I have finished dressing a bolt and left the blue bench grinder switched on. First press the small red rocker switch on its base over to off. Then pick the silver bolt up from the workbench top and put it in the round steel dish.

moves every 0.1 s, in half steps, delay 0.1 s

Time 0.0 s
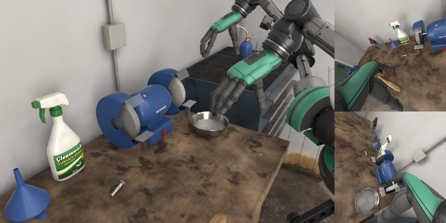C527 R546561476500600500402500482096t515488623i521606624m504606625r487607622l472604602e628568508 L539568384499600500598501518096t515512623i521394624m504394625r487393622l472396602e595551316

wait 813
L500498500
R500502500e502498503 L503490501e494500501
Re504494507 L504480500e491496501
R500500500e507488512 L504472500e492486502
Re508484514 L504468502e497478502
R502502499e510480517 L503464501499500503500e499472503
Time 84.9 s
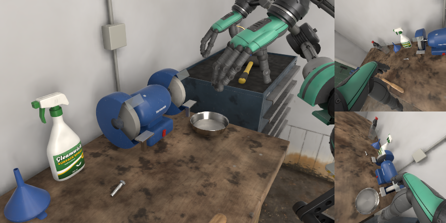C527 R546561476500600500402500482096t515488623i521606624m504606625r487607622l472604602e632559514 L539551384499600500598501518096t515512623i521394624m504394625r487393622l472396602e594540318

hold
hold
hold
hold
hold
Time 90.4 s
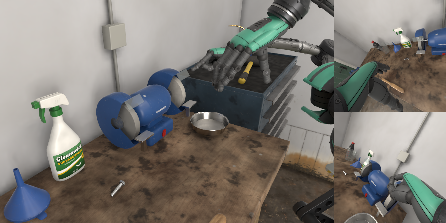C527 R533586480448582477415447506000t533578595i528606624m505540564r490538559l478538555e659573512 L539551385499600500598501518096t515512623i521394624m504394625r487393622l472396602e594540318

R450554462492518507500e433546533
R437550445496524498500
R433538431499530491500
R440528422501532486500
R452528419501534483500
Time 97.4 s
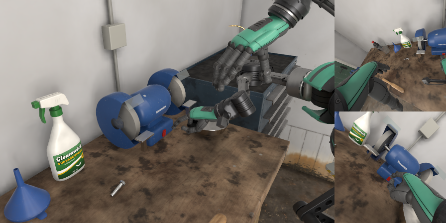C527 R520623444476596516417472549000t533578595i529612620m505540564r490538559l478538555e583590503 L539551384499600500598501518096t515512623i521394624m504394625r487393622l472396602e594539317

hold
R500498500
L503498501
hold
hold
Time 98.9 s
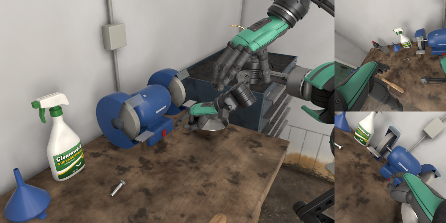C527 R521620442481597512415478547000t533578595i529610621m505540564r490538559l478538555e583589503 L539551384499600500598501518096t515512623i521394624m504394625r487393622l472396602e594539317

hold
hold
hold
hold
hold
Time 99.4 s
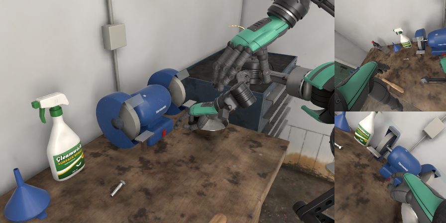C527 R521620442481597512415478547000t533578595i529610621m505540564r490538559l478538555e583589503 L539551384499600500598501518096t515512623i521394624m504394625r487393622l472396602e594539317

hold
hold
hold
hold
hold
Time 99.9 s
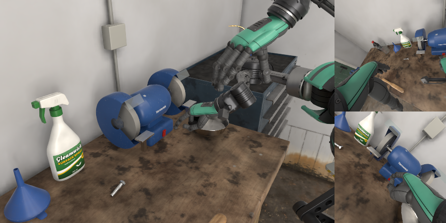C527 R521620442481597512415478547000t533578595i529610621m505540564r490538559l478538555e583589503 L539551384499600500598501518096t515512623i521394624m504394625r487393622l472396602e594539317

hold
hold
hold
hold
hold
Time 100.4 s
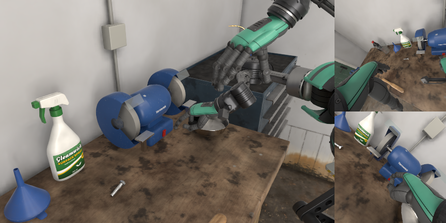C527 R521620442481597512415478547000t533578595i529610621m505540564r490538559l478538555e583589503 L539551384499600500598501518096t515512623i521394624m504394625r487393622l472396602e594539317

hold
hold
hold
hold
hold
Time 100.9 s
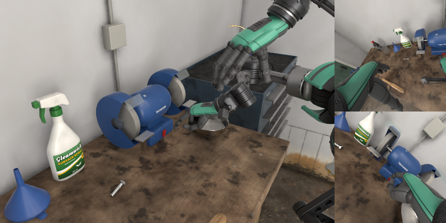C527 R521620442481597512415478547000t533578595i529610621m505540564r490538559l478538555e583589503 L539551384499600500598501518096t515512623i521394624m504394625r487393622l472396602e594539317

hold
hold
hold
hold
hold
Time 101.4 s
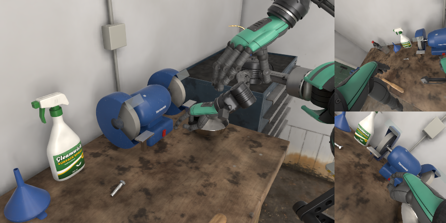C527 R521620442481597512415478547000t533578595i529610621m505540564r490538559l478538555e583589503 L539551384499600500598501518096t515512623i521394624m504394625r487393622l472396602e594539317

hold
hold
hold
hold
hold
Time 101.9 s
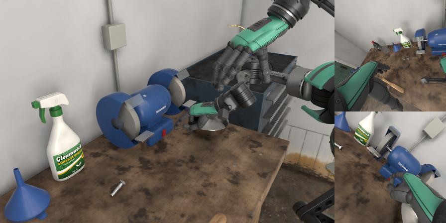C527 R521620442481597512415478547000t533578595i529610621m505540564r490538559l478538555e583589503 L539551384499600500598501518096t515512623i521394624m504394625r487393622l472396602e594539317

hold
hold
hold
hold
hold
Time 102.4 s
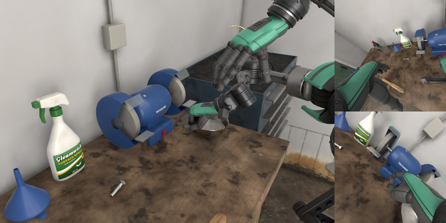C527 R521620442481597512415478547000t533578595i529610621m505540564r490538559l478538555e583589503 L539551384499600500598501518096t515512623i521394624m504394625r487393622l472396602e594539317

hold
hold
hold
hold
hold
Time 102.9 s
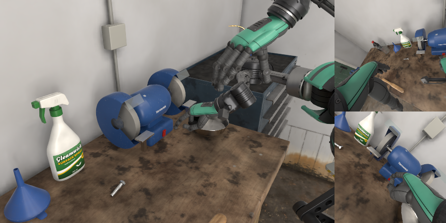C527 R521620442481597512415478547000t533578595i529610621m505540564r490538559l478538555e583589503 L539551384499600500598501518096t515512623i521394624m504394625r487393622l472396602e594539317

hold
hold
hold
hold
hold
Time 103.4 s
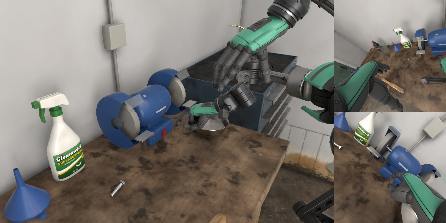C527 R521620442481597512415478547000t533578595i529610621m505540564r490538559l478538555e583589503 L539551384499600500598501518096t515512623i521394624m504394625r487393622l472396602e594539317

hold
hold
hold
hold
hold
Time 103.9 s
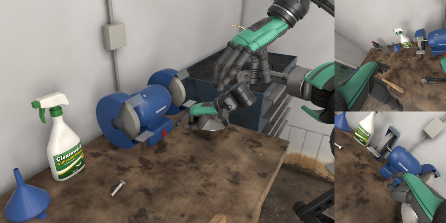C527 R521620442481597512415478547000t533578595i529610621m505540564r490538559l478538555e583589503 L539551384499600500598501518096t515512623i521394624m504394625r487393622l472396602e594539317

hold
hold
hold
hold
hold
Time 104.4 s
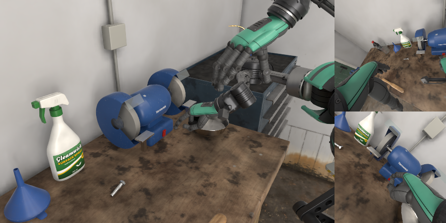C527 R521620442481597512415478547000t533578595i529610621m505540564r490538559l478538555e583589503 L539551384499600500598501518096t515512623i521394624m504394625r487393622l472396602e594539317

hold
hold
hold
hold
hold
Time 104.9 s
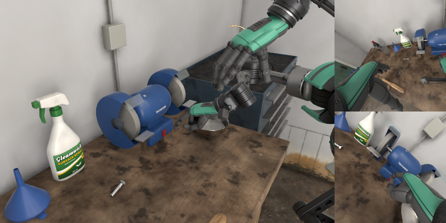C527 R521620442481597512415478547000t533578595i529610621m505540564r490538559l478538555e583589503 L539551384499600500598501518096t515512623i521394624m504394625r487393622l472396602e594539317

hold
hold
hold
hold
hold
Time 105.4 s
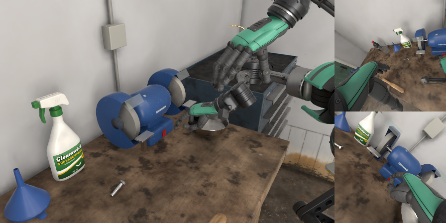C527 R521620442481597512415478547000t533578595i529610621m505540564r490538559l478538555e583589503 L539551384499600500598501518096t515512623i521394624m504394625r487393622l472396602e594539317

hold
hold
hold
hold
hold
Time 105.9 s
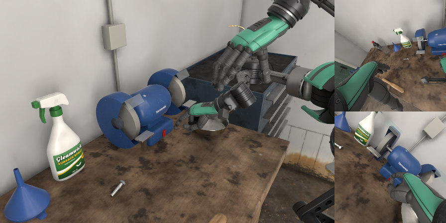C527 R521620442481597512415478547000t533578595i529610621m505540564r490538559l478538555e583589503 L539551384499600500598501518096t515512623i521394624m504394625r487393622l472396602e594539317

hold
hold
hold
hold
hold
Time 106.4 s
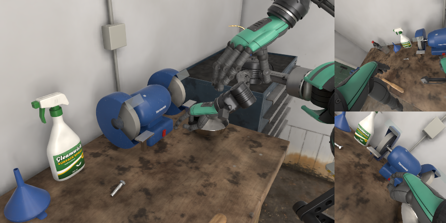C527 R521620442481597512415478547000t533578595i529610621m505540564r490538559l478538555e583589503 L539551384499600500598501518096t515512623i521394624m504394625r487393622l472396602e594539317

hold
hold
hold
hold
hold
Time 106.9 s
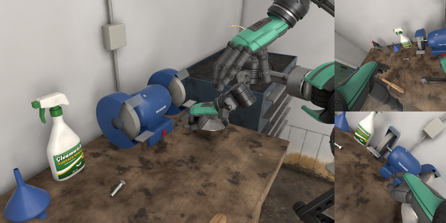C527 R521620442481597512415478547000t533578595i529610621m505540564r490538559l478538555e583589503 L539551384499600500598501518096t515512623i521394624m504394625r487393622l472396602e594539317

hold
hold
hold
hold
hold
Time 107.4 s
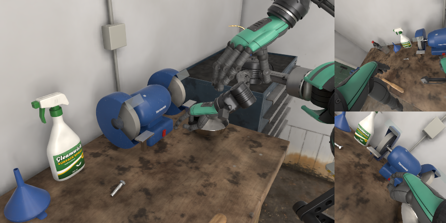C527 R521620442481597512415478547000t533578595i529610621m505540564r490538559l478538555e583589503 L539551384499600500598501518096t515512623i521394624m504394625r487393622l472396602e594539317

hold
hold
hold
hold
hold
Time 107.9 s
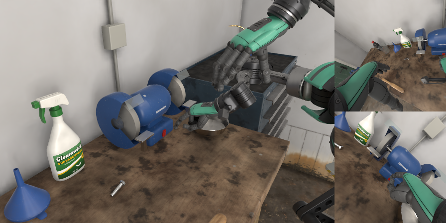C527 R521620442481597512415478547000t533578595i529610621m505540564r490538559l478538555e583589503 L539551384499600500598501518096t515512623i521394624m504394625r487393622l472396602e594539317

hold
hold
hold
hold
hold
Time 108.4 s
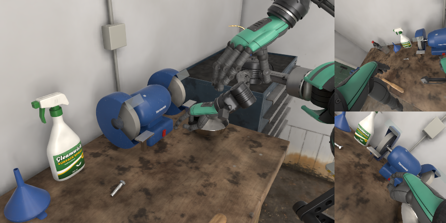C527 R521620442481597512415478547000t533578595i529610621m505540564r490538559l478538555e583589503 L539551384499600500598501518096t515512623i521394624m504394625r487393622l472396602e594539317

hold
hold
hold
hold
hold
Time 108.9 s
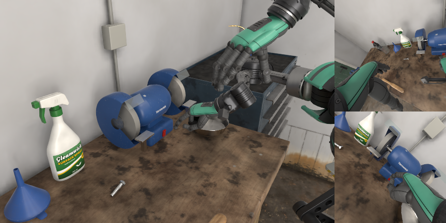C527 R521620442481597512415478547000t533578595i529610621m505540564r490538559l478538555e583589503 L539551384499600500598501518096t515512623i521394624m504394625r487393622l472396602e594539317

hold
hold
hold
hold
hold
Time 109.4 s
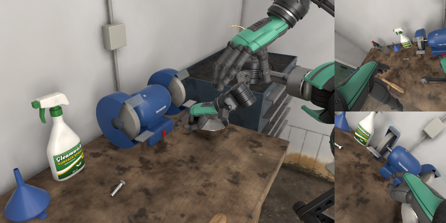C527 R521620442481597512415478547000t533578595i529610621m505540564r490538559l478538555e583589503 L539551384499600500598501518096t515512623i521394624m504394625r487393622l472396602e594539317

hold
hold
hold
hold
hold
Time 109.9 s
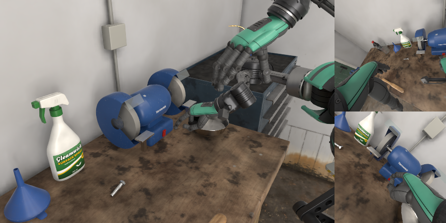C527 R521620442481597512415478547000t533578595i529610621m505540564r490538559l478538555e583589503 L539551384499600500598501518096t515512623i521394624m504394625r487393622l472396602e594539317

hold
hold
hold
hold
hold
